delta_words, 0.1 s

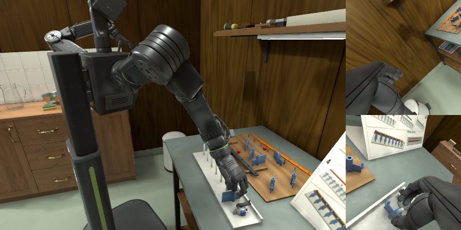R 179 446 495, 8 99 15, 49 9 -87, 27, tips 13 20 105, 19 59 105, 5 59 105, -8 34 55, -18 34 49. L -297 79 1291, 0 100 0, -99 0 -17, 81, tips 13 10 103, 18 -89 104, 3 -90 105, -11 -90 102, -24 -88 86. Camera 1310, -1 36 93, 100 4 0

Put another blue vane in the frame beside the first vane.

R right 8 up 32 away 10 tipnear 1 ccw 9 tipleft 1t500499500i500500500m500500500r500500500l500500499 L left 1 tipaway 0t500500500
